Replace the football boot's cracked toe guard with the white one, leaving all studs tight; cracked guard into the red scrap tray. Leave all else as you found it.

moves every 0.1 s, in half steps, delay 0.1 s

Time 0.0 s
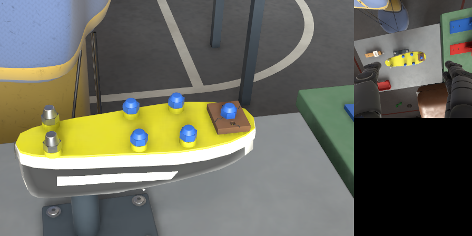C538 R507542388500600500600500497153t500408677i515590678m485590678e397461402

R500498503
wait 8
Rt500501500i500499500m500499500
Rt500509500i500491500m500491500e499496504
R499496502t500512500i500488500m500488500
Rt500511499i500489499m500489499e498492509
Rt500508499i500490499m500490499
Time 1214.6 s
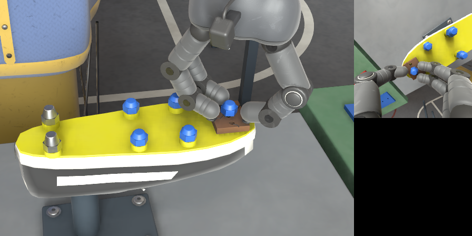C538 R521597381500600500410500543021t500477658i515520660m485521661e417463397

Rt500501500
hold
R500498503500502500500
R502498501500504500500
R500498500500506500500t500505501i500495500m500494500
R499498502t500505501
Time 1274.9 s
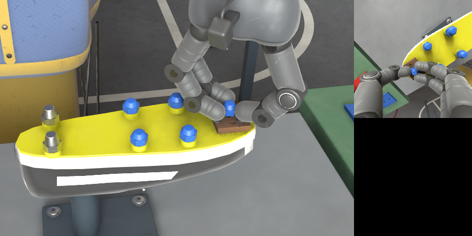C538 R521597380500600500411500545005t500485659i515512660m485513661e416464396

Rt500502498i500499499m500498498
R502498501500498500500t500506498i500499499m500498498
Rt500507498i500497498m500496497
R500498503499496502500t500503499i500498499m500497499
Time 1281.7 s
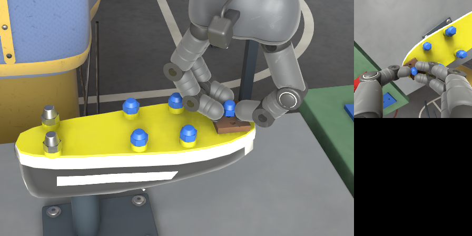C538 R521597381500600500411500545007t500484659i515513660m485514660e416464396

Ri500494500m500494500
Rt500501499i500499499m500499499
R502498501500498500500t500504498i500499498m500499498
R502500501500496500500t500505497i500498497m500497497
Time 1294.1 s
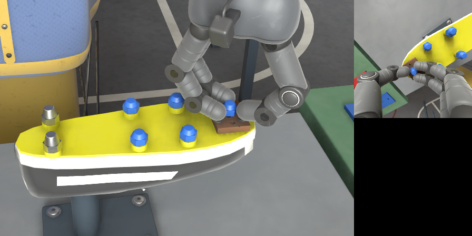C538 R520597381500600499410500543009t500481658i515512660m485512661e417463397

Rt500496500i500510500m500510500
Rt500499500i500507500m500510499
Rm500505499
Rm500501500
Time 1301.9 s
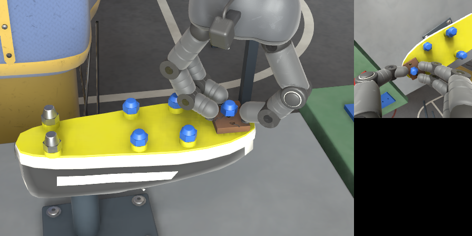C538 R520597381500600500410500543021t500478659i515521660m485521660e417463397

Ri500495500m500495500
Rt500506500i500495500
Ri500495500m500495500
Rt500498500i500495500m500495500
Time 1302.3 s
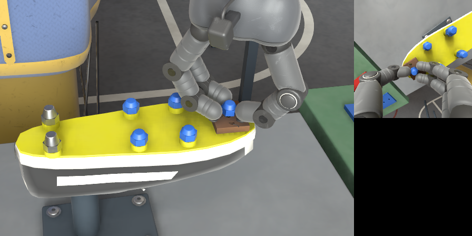C538 R521597381500600500410500545010t500484659i515516660m485517660e417464396

Ri500495500m500495500
Ri500495500m500495500
Ri500499500m500495500
Ri500501500m500495500
R502498501498498499500t500502499i500498499m500499499
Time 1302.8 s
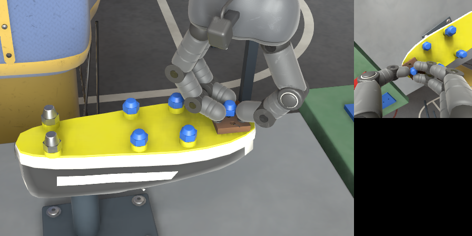C538 R520597381500600500410500545007t500482659i515511661m485510661e417464396

Rt500504498i500496498m500498498
R502498501500496500500t500505498
Rt500502499i500500499m500501499
Rt500497500i500506499m500506499
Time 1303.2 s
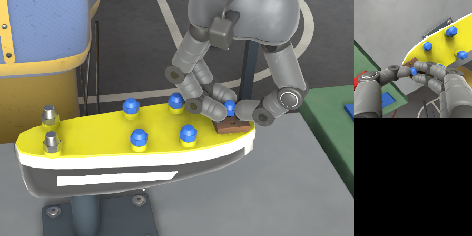C538 R521597381500600500409500542004t500484658i515511660m485511660e417463396

Rt500494501i500509500m500509500
Rt500494501i500509500m500509500
hold
Rm500502500
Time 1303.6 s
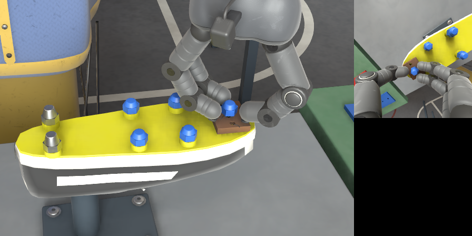C538 R521597381500600500409500542019t500479659i515519660m485520660e417463397

Ri500501500
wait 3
R499498502500504500500
R499498502500506500500t500505500i500496500m500496500
R499498502i500495500m500495500
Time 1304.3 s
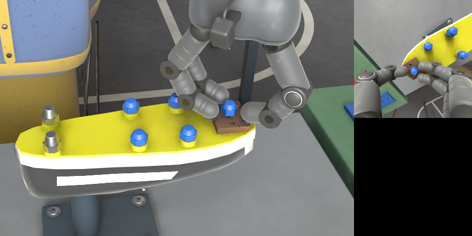C538 R521597381500600500410500544021t500478659i515521660m485521660e417464396

Rt500505500i500495500
Rt500504500i500495500m500495500
Rt500503500i500495500m500495500
Rt500500499i500495500m500495500
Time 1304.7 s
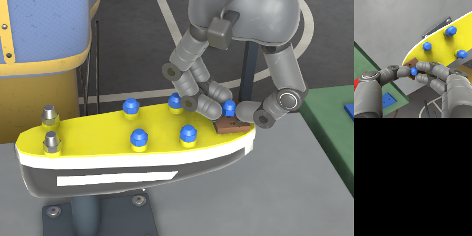C538 R520597381500600500411500545010t500483659i515516660m485516660e416464396

Rt500498500i500495500m500495500
Ri500495500m500495500
Ri500501500m500495500
R502498501500498500500t500502499i500499499m500499499
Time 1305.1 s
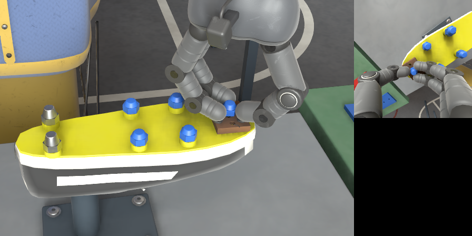C538 R520597381500600500411500545006t500482659i515510661m485511661e416464396

R502498501500496500500t500504498i500498498m500498498
Rt500505497
R500498500500498500500t500502499i500500499m500500499
Rt500497500i500506500m500506499
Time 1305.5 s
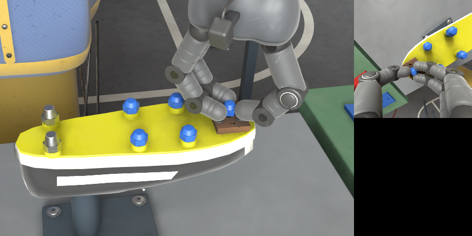C538 R520597381500600500410500543004t500484658i515510660m485511660e416464396

Rt500494501i500510501m500509500
Rt500494501i500509501m500509500
hold
R499498504i500502500m500502500
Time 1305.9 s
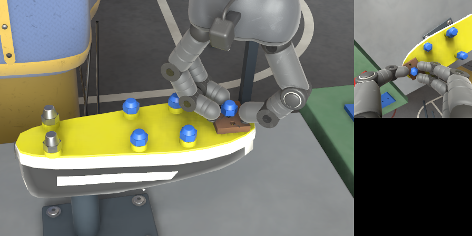C538 R521597380500600500410500543019t500479659i515519660m485520660e416464396

hold
R500498503
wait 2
R500498503500502500500
R500498503500504500500t500506500i500495500m500496500
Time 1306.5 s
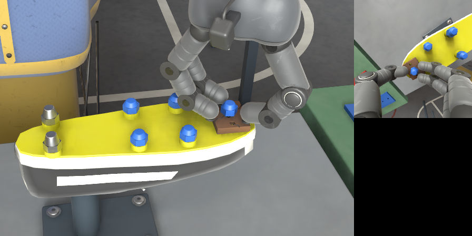C538 R521597381500600500410500543021t500477659i515520660m485521660e417464396

Rm500495500
R499498502500502500500t500506500i500494500m500495500
Rt500504500i500494500m500495500
R500498503i500494500m500495500
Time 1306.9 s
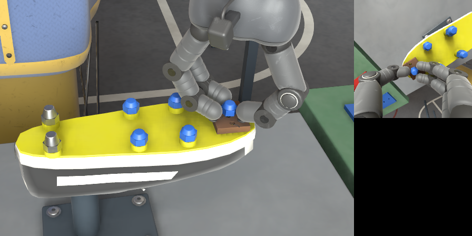C538 R521597381500600500411500545010t500484659i515515660m485516660e416464396

Rt500498500i500494500m500495500
Ri500499500m500495500
Ri500500499m500495499
Rt500501499i500499499m500499499
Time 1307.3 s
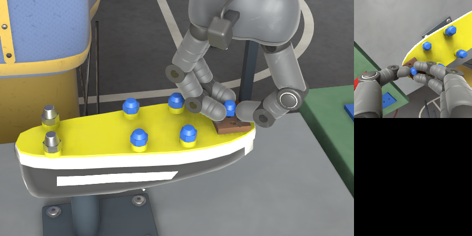C538 R520597381500600500411500545007t500482659i515511661m485512661e416464396

R502498501498498499500t500503498i500497498m500499498
R502498501498496499500t500505498i500495498m500497498
R500498503500496500500
Rt500502499i500499499m500499499
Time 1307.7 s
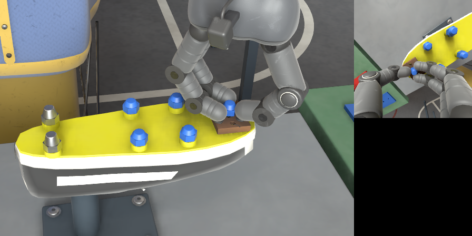C538 R521597381501600500410501543004t500484658i515510660m485511660e416464396

Rt500497500i500505500m500505500
Rt500494500i500509500m500509500
Rt500494500i500509500m500509500
Ri500507500
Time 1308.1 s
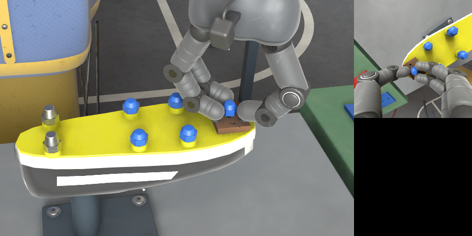C538 R521597381500600500410500543014t500481658i515516660m485517660e416464396

Ri500503500
hold
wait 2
R500496500499502502500
R500496500499504502500t500505500i500496500m500496500
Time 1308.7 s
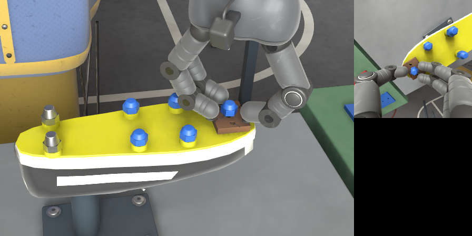C538 R521597381500600500410500543021t500478658i515521660m485521660e416464396

R499498502500504500500t500506500i500495500m500495500
Ri500495500
R499498502t500503500i500495500m500495500
Rt500503500i500495500m500495500
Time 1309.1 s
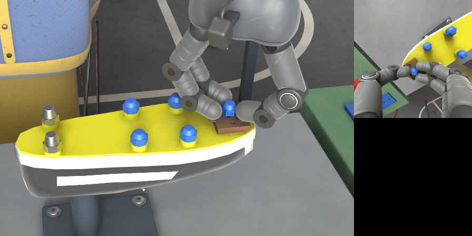C538 R520597380500600500411500545010t500483658i515515660m485516660e417464396

Ri500495500m500495500
Rt500498500i500495500m500495500
Ri500495500m500495500
Ri500500499m500494500
R502498501500498500500t500501500i500499499m500499499
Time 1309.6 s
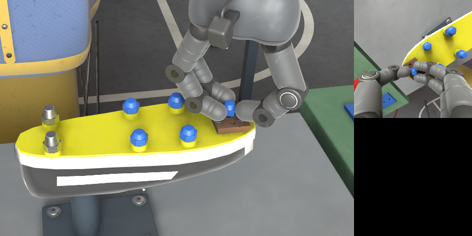C538 R520597381500600500411500545006t500483658i515510661m485512661e416464396

R502498501500496500500t500503499i500498499m500498498
Rt500504499i500497499
R500498500500498500500t500501499i500500499m500500498
Rt500497500i500506500m500505499
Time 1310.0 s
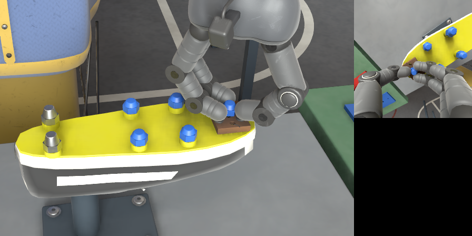C538 R520597381500600500410500543004t500484658i515510660m485512661e416464396

Rt500494501i500510500m500508500
Ri500510500m500508500
Ri500506500m500507500
Rm500503500
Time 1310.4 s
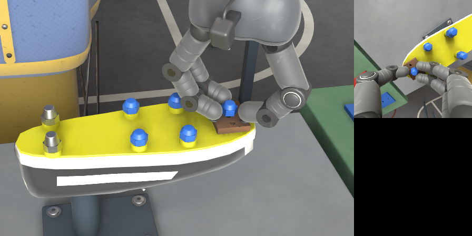C538 R521597380500600500410500543017t500479659i515518660m485518660e417464396

Rt500499500m500501500
Rm500499500
R500498503
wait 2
R499498504500502500500
R501498506500504500500t500505500i500496500m500496500
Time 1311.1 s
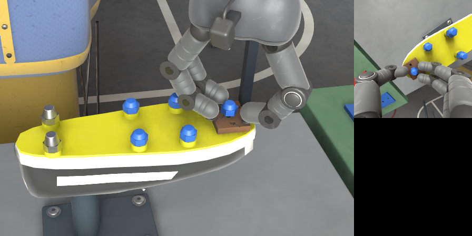C538 R521597380500600500410500543021t500478659i515520660m485521660e417464396

Ri500495500m500495500
Rt500505500i500495500m500495500
Rt500504500i500495500m500495500
Rt500503500i500495500m500495500
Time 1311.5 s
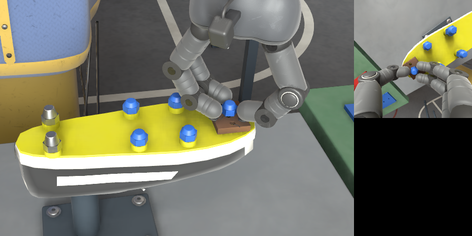C538 R521597381500600500410500544011t500483659i515516660m485516660e417464396

Rt500503500i500495500m500495500
Rt500498499i500499500m500495500
Ri500501500m500495500
Rt500501499i500499499m500500499
R500498503498498499500t500504499i500497499m500499499
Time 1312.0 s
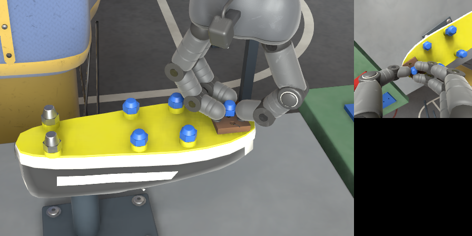C538 R521597381500600500410500544007t500483658i515513660m485510661e417464396

Rt500505498i500496498m500498498
R499498502500498500500t500503499i500497499m500498499
Rt500500499i500499500m500499500
Rt500498500i500502500m500501500
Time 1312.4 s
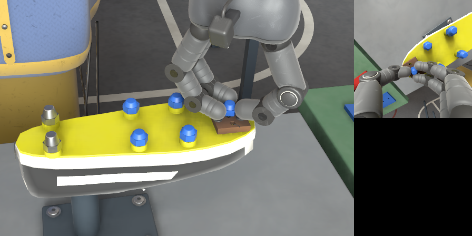C538 R521597381500600500410500543004t500485658i515512660m485510660e416464396

Rt500497500i500503500m500503500
Rt500496500i500505500m500504500
Rt500495500i500505500m500505500
Ri500506500m500508500
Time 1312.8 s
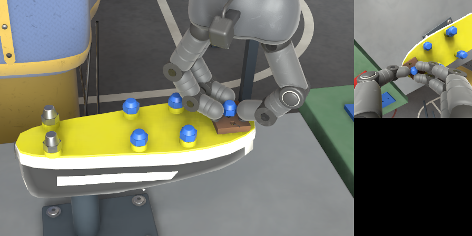C538 R521597381500600500410500543013t500480658i515516660m485514660e416464396

hold
hold
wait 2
R502498501
R502498501500502500500t500505500i500496500m500496500
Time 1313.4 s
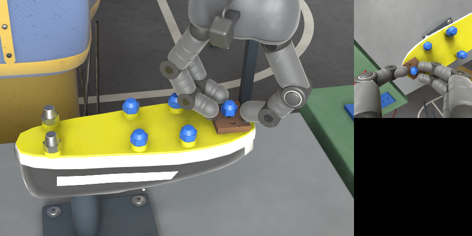C538 R521597381500600500410500543021t500478658i515521660m485521660e416464396

Rt500506500i500495500m500495500
R499498502500502500500i500495500m500495500
Rt500504500i500495500m500495500
Ri500495500m500495500
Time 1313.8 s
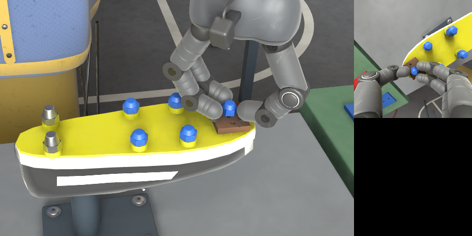C538 R521597381500600500410500544011t500483658i515516660m485516660e416464396

R500498503t500503500i500495500m500495500
Rt500498500i500495500m500495500
Ri500500499m500495500
Rt500500499i500499499m500499499
R502498501500498500500t500503498i500498498m500498498
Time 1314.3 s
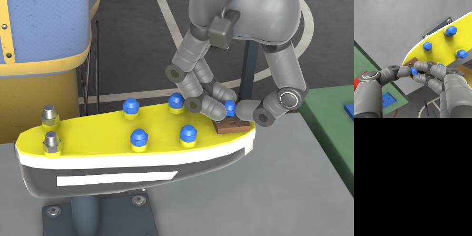C538 R521597381500600500410500544006t500483659i515511661m485511661e416464396

Rt500505498i500496498m500497497
R500498503499498502500t500503499i500497499m500497499
Rt500500501i500499500m500499500
R500498503500498500500t500498500i500501500m500501500
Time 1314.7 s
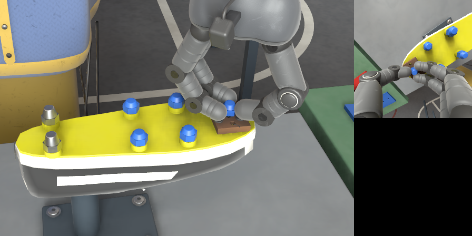C538 R521597381500600500410500543004t500485658i515511660m485511660e417464396

Rt500496500i500503500m500503500
Rt500495500i500504500m500504500
Rt500495500i500505500m500505500
Ri500508500m500509500
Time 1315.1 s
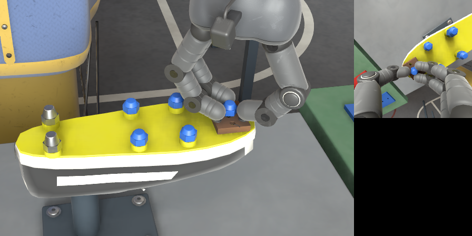C538 R521597381500600500409500542010t500481658i515514660m485514660e417464396

Rt500498500i500506500m500506500
Ri500503500
hold
hold
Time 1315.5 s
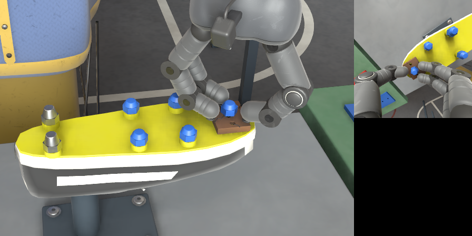C538 R521597381500600500409500542021t500478658i515521660m485521661e417464396

R499498502500504500500
R497498500500506500500t500505501i500496500m500495500
Rt500506501i500495500
Ri500495500m500494500
Rt500504500i500495500m500494500
